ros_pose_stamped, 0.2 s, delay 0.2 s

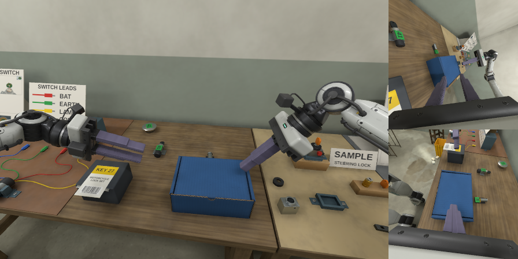R 539 -78 958, -2 58 -81, 100 2 -1, 0. L 509 219 993, 16 -92 -36, -14 -38 91, 42. Base. Camera 158 13 1323, 82 12 -56, 15 -99 0
right_pose: {position: {x: 0.5387, y: -0.0776, z: 0.9580}, orientation: {x: -0.668, y: -0.677, z: -0.210, w: 0.224}}
right_gripper: {position: 0.0000}
left_pose: {position: {x: 0.5087, y: 0.2195, z: 0.9927}, orientation: {x: 0.824, y: -0.014, z: 0.106, w: 0.556}}
left_gripper: {position: 0.0417}
base: {forward: 0.0000, left: 0.0000, turn_left: 0.000}

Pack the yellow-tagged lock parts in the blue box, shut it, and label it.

right_pose: {position: {x: 0.5386, y: -0.0776, z: 0.9576}, orientation: {x: -0.669, y: -0.677, z: -0.210, w: 0.223}}
left_pose: {position: {x: 0.4728, y: 0.2593, z: 0.9852}, orientation: {x: 0.803, y: 0.125, z: 0.045, w: 0.581}}
left_gripper: {position: 0.0448}
